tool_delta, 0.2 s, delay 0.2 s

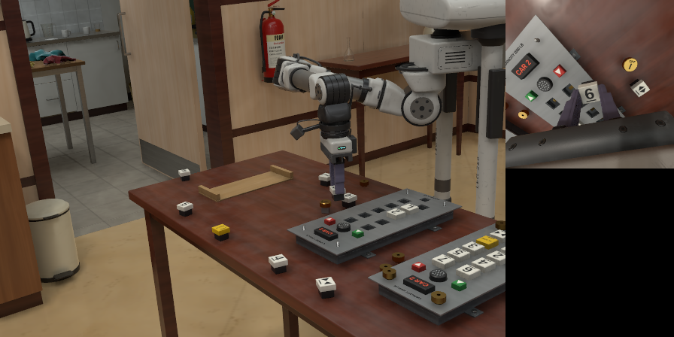R 156 485 1347, 1 100 1, -12 -1 99, 29. Base. Camera 585, -2 30 95, 100 8 0

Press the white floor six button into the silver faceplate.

R464408507500501452490 B500500500
